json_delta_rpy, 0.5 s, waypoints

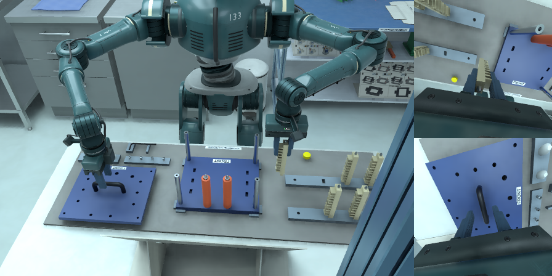R 547 -309 98, 0 0 -100, -100 0 0, 42. L 464 217 163, -1 0 -100, 0 -100 0, 26. Base. Camera 1233 100 901, -74 -10 -67, -10 99 -4

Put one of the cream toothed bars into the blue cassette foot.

{"right": {"position": {"x": -0.2, "y": 0.0, "z": 0.0}}, "left": {"position": {"x": 11.9, "y": -99.9, "z": -1.6}, "rotation": {"roll": -0.3, "pitch": -0.2, "yaw": 0.0}, "grip": 0.00}, "base": {"forward": -0.2, "left": 0.0, "turn_left": 0.0}}
